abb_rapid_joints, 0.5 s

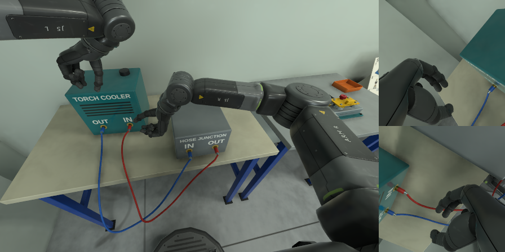R joints 86 22 -85 98 -92 60 -6, 465 103 183, 16 93 -33, -2 -33 -94, 30, tips 15 24 124, 24 70 125, 6 69 125, -10 41 66, -21 39 59. L joints 129 18 -122 83 -90 110 -63, 514 225 323, -5 22 -97, -31 -93 -20, 30, tips 15 -24 125, 23 -69 125, 6 -69 125, -10 -40 67, -21 -39 60. Torso joints 330. Base. Head -9 46. Camera 82 -12 562, 68 -11 -73, -15 -99 0
T_ROB_R: MoveAbsJ [86.1,22.3,-84.6,98.3,-92.4,60.3,-6.4], vmax, fine, tool0;
T_ROB_R: g_MoveTo 30.2;
T_ROB_R: Set_thumb [15.2,24.4,124.1];
T_ROB_R: Set_index [24.0,69.8,125.0];
T_ROB_R: Set_middle [6.2,69.4,124.9];
T_ROB_R: Set_ring [-9.6,40.7,65.8];
T_ROB_R: Set_little [-21.1,39.3,59.3];
T_ROB_L: MoveAbsJ [129.2,18.2,-122.4,82.7,-89.9,110.3,-63.4], vmax, fine, tool0;
T_ROB_L: g_MoveTo 29.9;
T_ROB_L: Set_thumb [14.7,-24.4,124.7];
T_ROB_L: Set_index [23.5,-69.4,125.2];
T_ROB_L: Set_middle [6.5,-69.2,125.4];
T_ROB_L: Set_ring [-9.9,-40.2,66.6];
T_ROB_L: Set_little [-21.5,-38.9,60.0];
Set_torso [330.1];
Set_base [0.0,0.0,0.0];
Set_head [-8.7,45.7];

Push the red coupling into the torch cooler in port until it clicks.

T_ROB_R: MoveAbsJ [88.6,34.3,-79.5,108.4,-84.8,64.3,-10.3], vmax, fine, tool0;
T_ROB_R: g_MoveTo 30.5;
T_ROB_R: Set_thumb [15.1,24.5,124.1];
T_ROB_R: Set_index [23.9,70.3,125.0];
T_ROB_R: Set_middle [5.9,70.2,124.7];
T_ROB_R: Set_ring [-9.6,40.7,66.0];
T_ROB_R: Set_little [-20.9,39.3,59.3];
T_ROB_L: MoveAbsJ [135.7,36.1,-120.2,102.3,-94.9,97.8,-66.7], vmax, fine, tool0;
T_ROB_L: g_MoveTo 30.0;
T_ROB_L: Set_thumb [14.7,-23.7,124.7];
T_ROB_L: Set_index [23.4,-69.4,125.2];
T_ROB_L: Set_middle [6.5,-69.2,125.3];
T_ROB_L: Set_ring [-10.0,-39.6,66.5];
T_ROB_L: Set_little [-21.2,-38.9,60.1];
Set_base [-0.2,-0.1,0.0];
